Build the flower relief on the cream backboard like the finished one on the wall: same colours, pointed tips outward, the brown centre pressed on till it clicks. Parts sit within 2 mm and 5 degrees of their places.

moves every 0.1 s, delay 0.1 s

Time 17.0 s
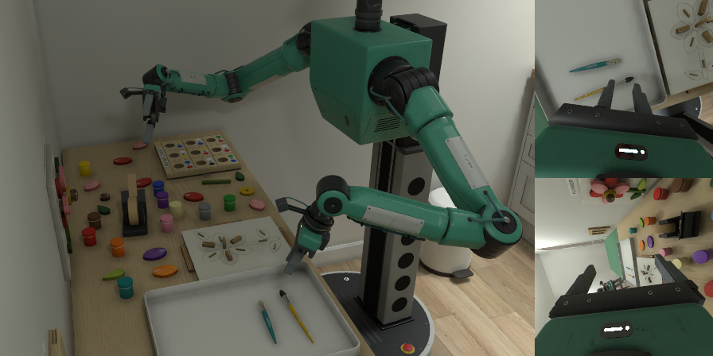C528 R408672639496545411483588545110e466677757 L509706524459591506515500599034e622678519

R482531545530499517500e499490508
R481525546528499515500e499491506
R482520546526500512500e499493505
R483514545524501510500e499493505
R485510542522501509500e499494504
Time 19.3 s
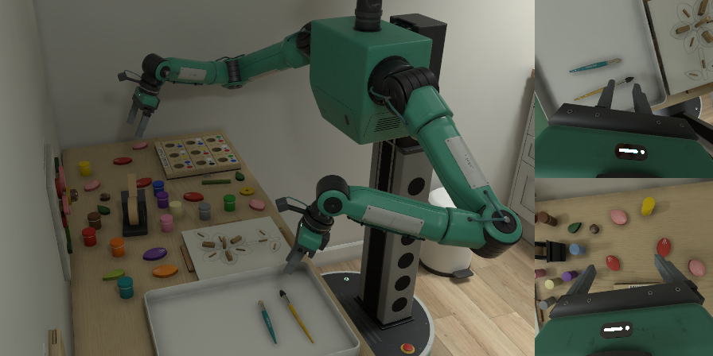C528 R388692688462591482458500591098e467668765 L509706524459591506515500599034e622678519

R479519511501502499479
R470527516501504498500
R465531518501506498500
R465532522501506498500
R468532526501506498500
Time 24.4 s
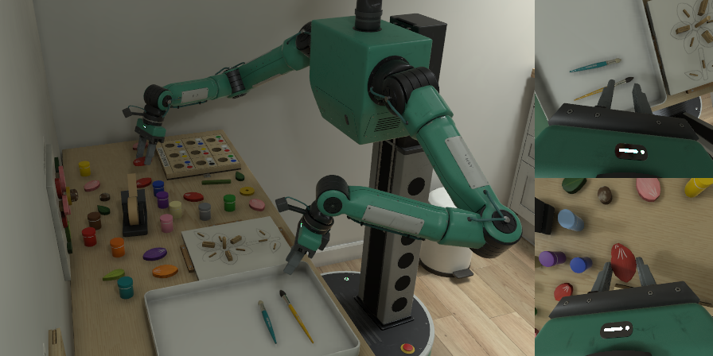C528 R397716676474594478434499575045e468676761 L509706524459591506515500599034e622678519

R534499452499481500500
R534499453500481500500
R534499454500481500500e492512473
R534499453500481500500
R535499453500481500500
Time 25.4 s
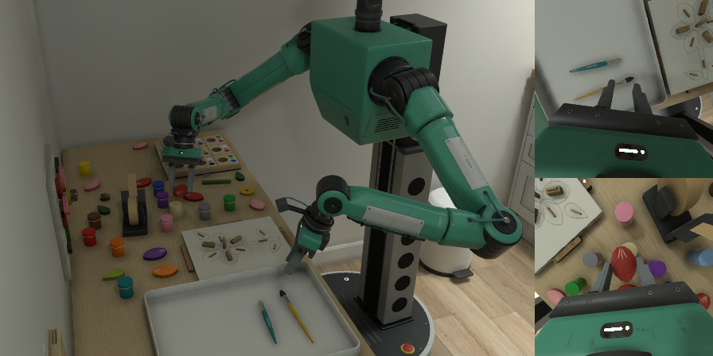C528 R434716627495594466401499513045e461685732 L509706524459591506515500599034e622678519

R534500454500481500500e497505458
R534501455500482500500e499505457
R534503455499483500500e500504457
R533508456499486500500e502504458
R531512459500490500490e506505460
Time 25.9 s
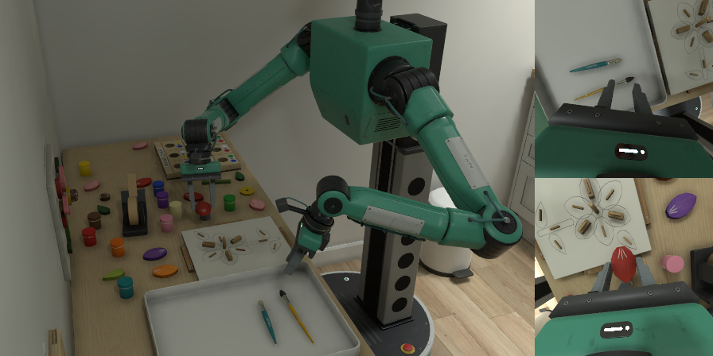C528 R453717602507594467402500478038e460687710 L509706524459591506515500599034e622678519

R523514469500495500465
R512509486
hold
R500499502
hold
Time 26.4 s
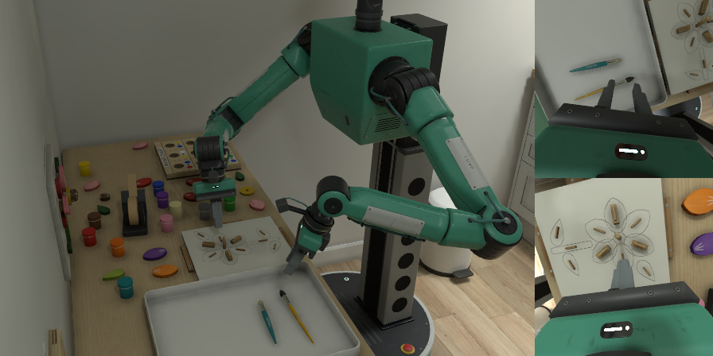C528 R463722589510594468405500469000e462689698 L509706524459591506515500599034e622678519

hold
R500494506
R498489514500501500540
R495488526500506500540
R493491535500512500540
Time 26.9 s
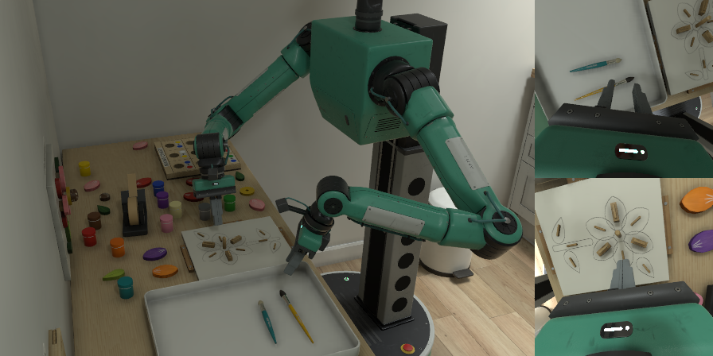C528 R463720592510594467405500470010e462688700 L509706523459591506515500599034e622678519

R493494534500516500525
R494497528500518500500
R495498524500519500500
R495498524500519500500
R495498524500519500500
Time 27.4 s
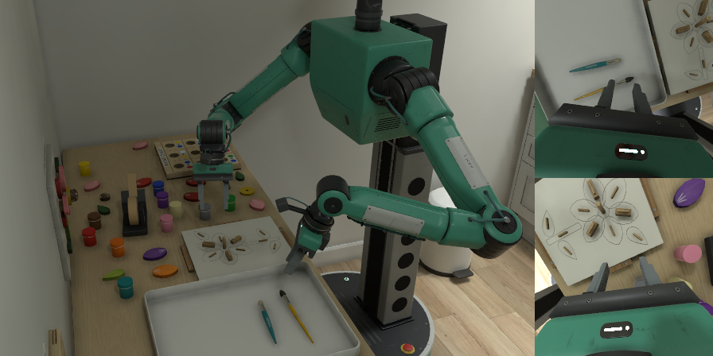C528 R459718607500594466400499498057e463690715 L509706524459591506515500599034e622678519

R494499524500519500500
R494499524500519500500e510507516
R495499524500519499500
R495499524500518499500
R495500525500518500500
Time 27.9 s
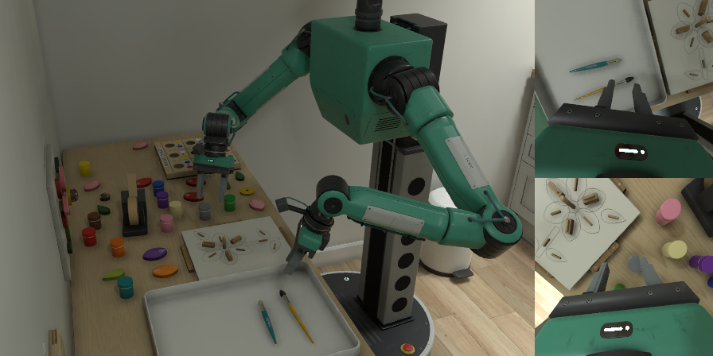C528 R455717619489594468406500533057e467693725 L509706524459591506515500599034e622678519

R495500525500519500500
R495500525500519500500
R495499524500518500500
R495499525500519500500
R495500525500519500500
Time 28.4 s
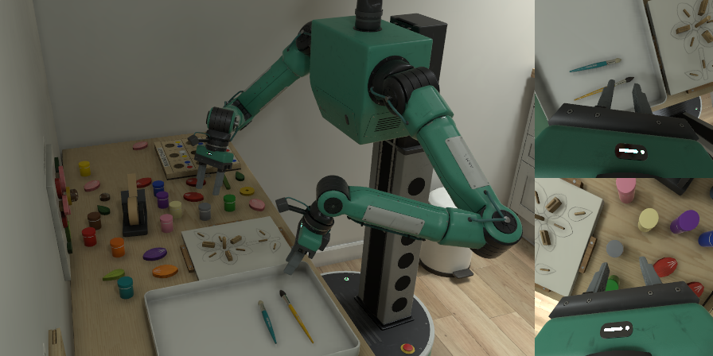C528 R452717632479594473422500563057e471695733 L509706524459591506515500599034e622678519

R495500525500519500500e503498514
R495500525500518500500e497491516
R495499525500518500500e494487517
R496500525500519500500e494486517
R496500525500519500500e495485516
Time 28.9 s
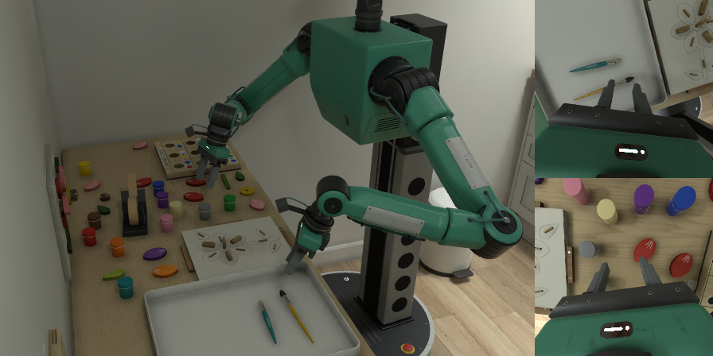C528 R449717644471594482449500586057e472693742 L509706524459591506515500599034e622678519

R496500525500519500500e495485516
R496500525500518500500e495485515
R496501525500518500500e496486515
R496501526500519499500e499489514
R496502529500519499500e500486517
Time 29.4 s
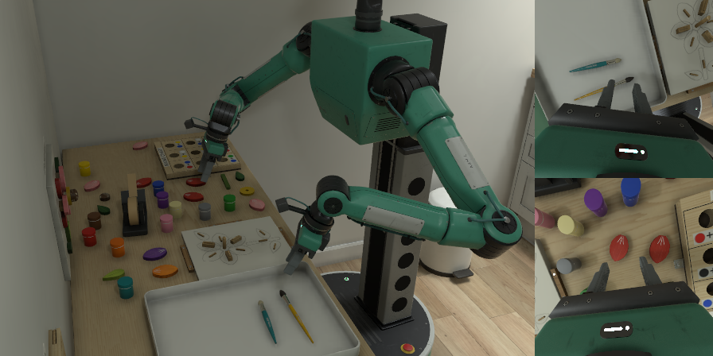C528 R446718657466594493481500598057e470685751 L509706524459591506515500599034e622678519

R495504532500517500500e502485521
R495505532500512500500e506487523
R496508528500506500500e510491522
R498507518e508494515
R499506509e504497506
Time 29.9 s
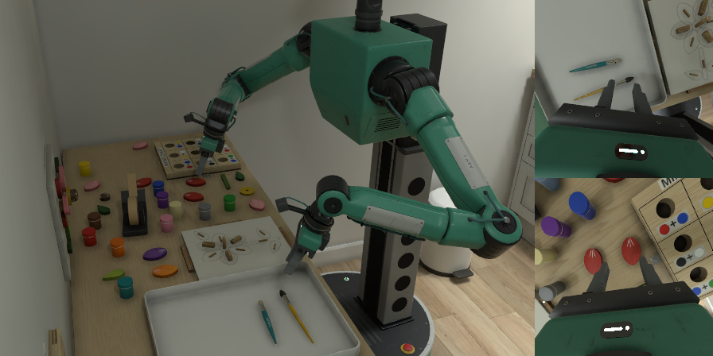C528 R443720672466594502507500600057e472679763 L509706524459591506515500599034e622678519

R500503503
hold
hold
hold
hold
R499505501500501500500
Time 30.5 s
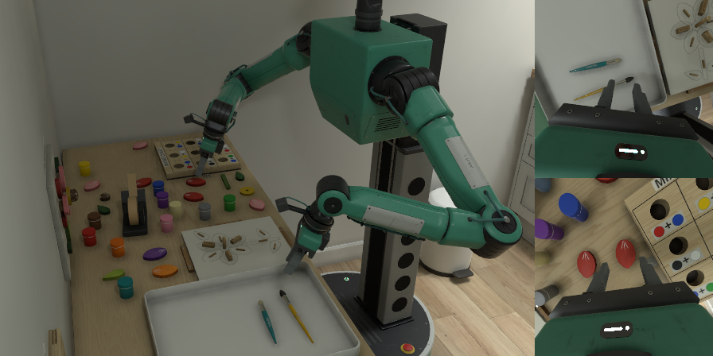C528 R442722675466594502507500600057e473678765 L509706524459591506515500599034e622678519

R496512502
R494520504500501500500
R493523505
R494520504
R496513502
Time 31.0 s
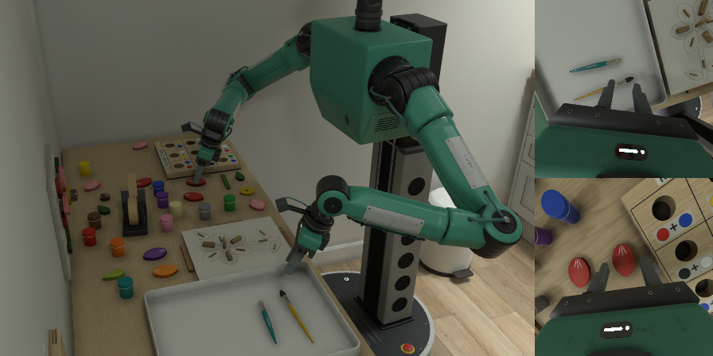C528 R439731676466594503508500600057e475680765 L509706524459591506515500599034e622678519

R498507500
R499503500
R500501501
hold
R501500501500500500460
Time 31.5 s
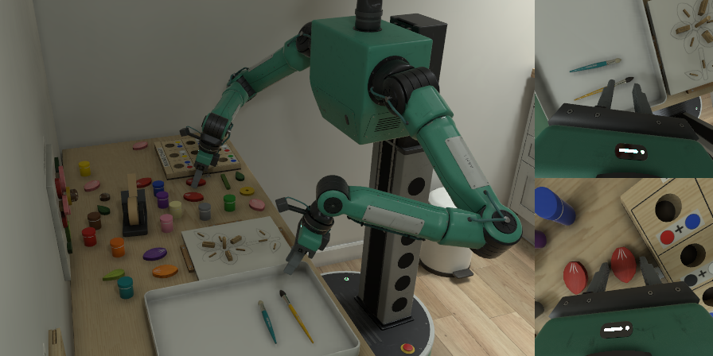C528 R438734676466594503508500600057e475680765 L509706524459591506515500599034e622678519

R501500501500500500460
R501500500500500500460
R500500500500500500490
R500500500500500500490
R500500500500500500490
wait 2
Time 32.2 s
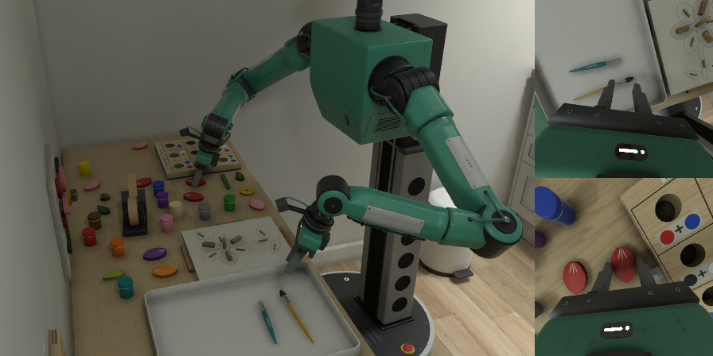C528 R438734676466594503508500600045e475681765 L509706524459591506515500599034e622678519

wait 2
R501492500
R502483497
R507472488499501500500
R512465478
R517468467500501500500e477503467
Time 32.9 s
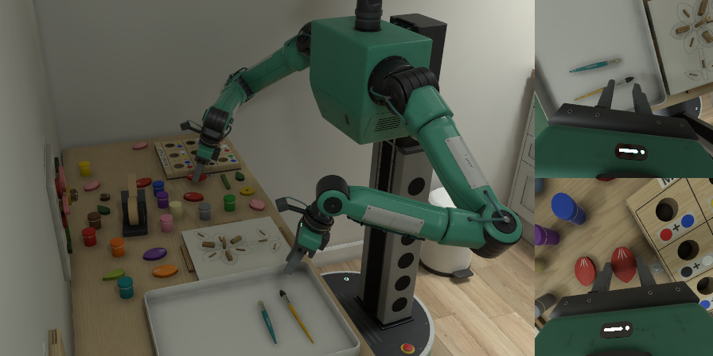C528 R440726672466594503509501600045e474680763 L509706524459591506515500599034e622678519

R520476458e468496458
R522485453500502500500e464490452
R523491452500502500500e465486449
R524495452500502500500e468485446
R524497452500502499500e472483443
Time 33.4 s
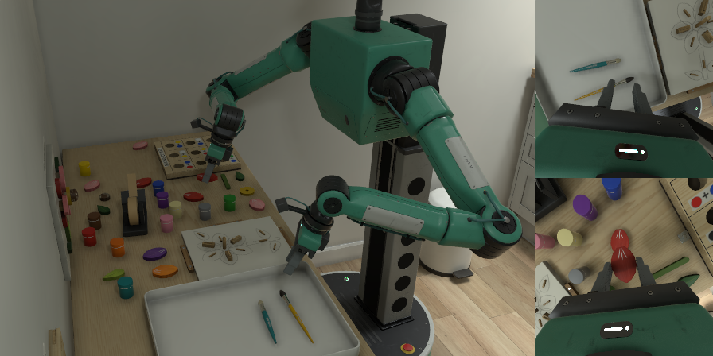C528 R451716649465594504512500599045e459678741 L509706524459591506515500599034e622678519

R525498452e475479442
R524499452499502500500e478476441
R524499452499502500500e482473439
R524499452e487471438
R524499452500502499500e495477439
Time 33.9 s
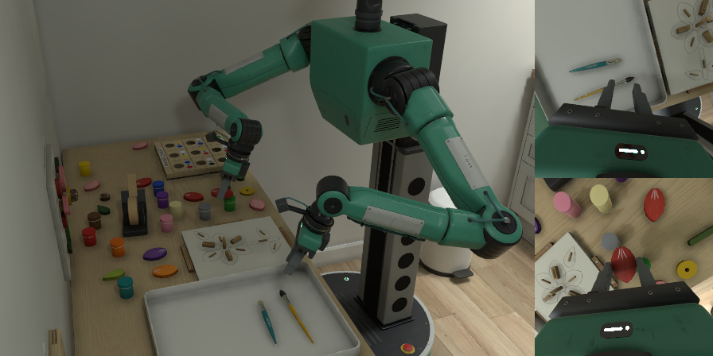C528 R465716624466594505515500599045e447666709 L509706524459591506515500599034e622678519

R524499453e502483441
R523499453499502500500e507486443
R522500452499502500500e513494445
R520501451e518501449
R517503451499501500500
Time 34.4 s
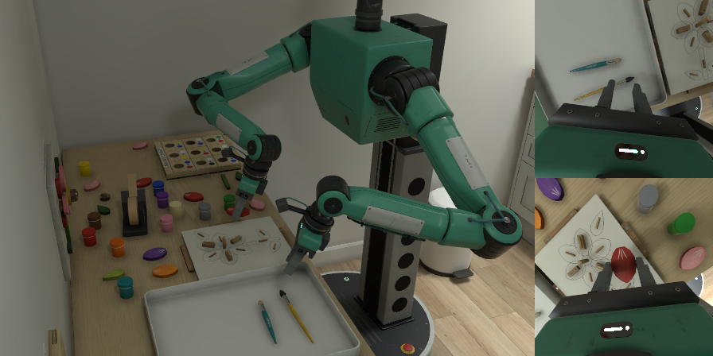C528 R477717598466594507519499598045e450657677 L509706524459591506515500599034e622678519

R510507452499502500500
R502512455
R496516467
R494518481
R495515492
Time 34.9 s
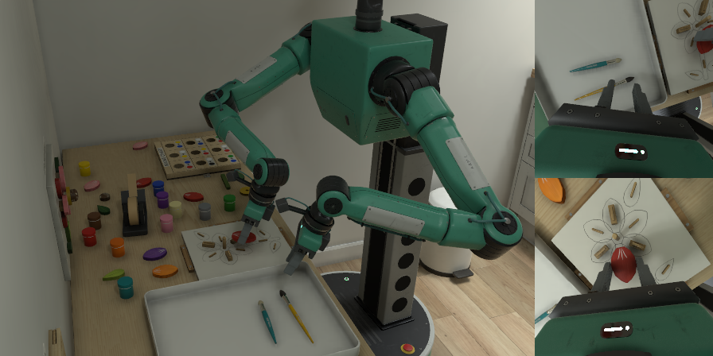C528 R480723575467594508521499598045e462659656 L509706523459591506515500599034e622678519

R498509498
R500504501
hold
hold
hold
hold
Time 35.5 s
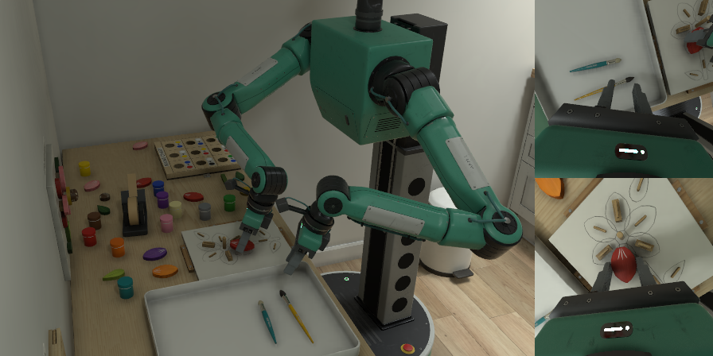C528 R479727574467594507521500598045e463661655 L509706524459591506515500599034e622678519

hold
hold
R500499502
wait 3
R498500503
R497501504501500500500
R497503504
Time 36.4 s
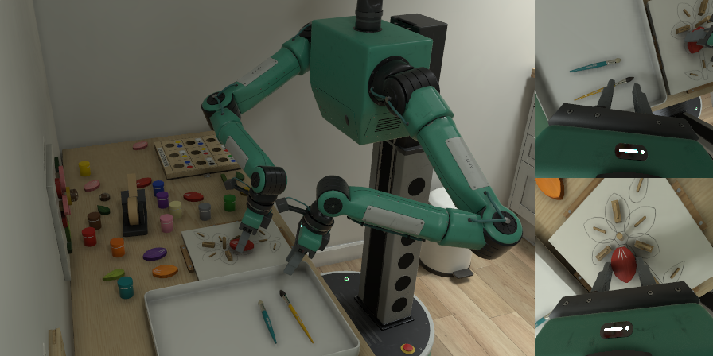C528 R479727574467594507521500598045e463661656 L509706524459591506515500599034e622678519

R499503503
R500503502
R501502501
R501502501
R501503501
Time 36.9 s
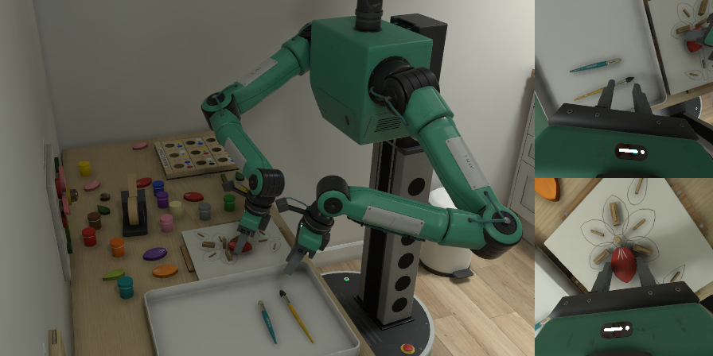C528 R478729575467594508521499598045e463662656 L509706524459591506515500599034e622678519

R500503501
R500502501
hold
hold
hold
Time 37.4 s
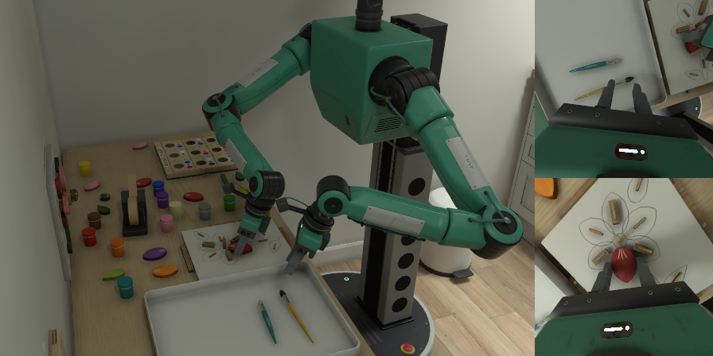C528 R478730575467594508521499598045e463663656 L509706524459591506515500599034e622678519

hold
hold
R500499502500501500511
hold
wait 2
R501495501
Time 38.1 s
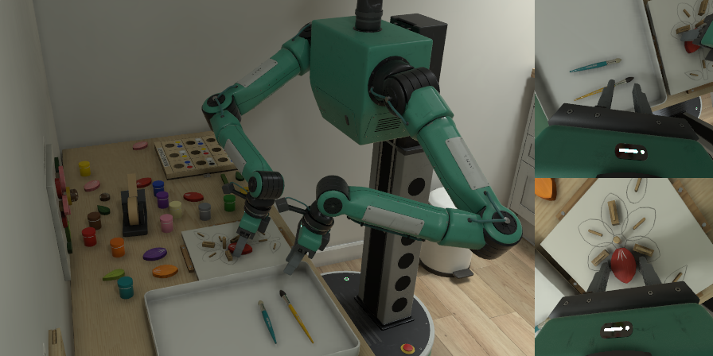C528 R478730575467594508522499598056e463663656 L509706524459591506515500599034e622678519

R501487501
R496476507500498501510 L499499506
R489467518500497501500 L497499514
R480470529500494500500 L493500527500502500500
R472482539500490501500 L489501542500504500500
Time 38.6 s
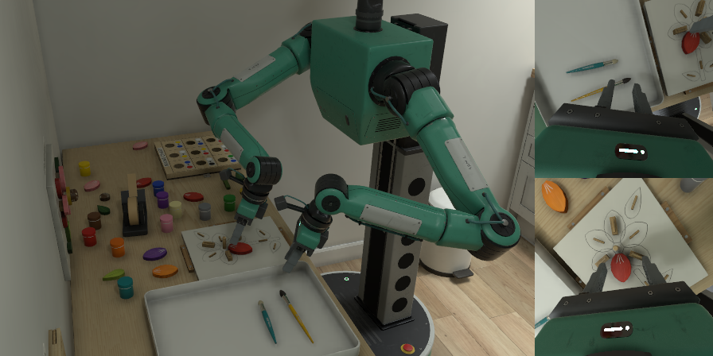C528 R474720580466594507518499598066e459658659 L508707527459591506516500599034e621679519

R468494544500487501500 L486501552500507500500
R468498545500486501500 L486501555500510499500e466523507
R468499545500486501500 L486501556500512499500e462524510
R468499545500486502500 L486501557500514499500e460523512
R468499545500485502500 L486501557499515499500e458522514
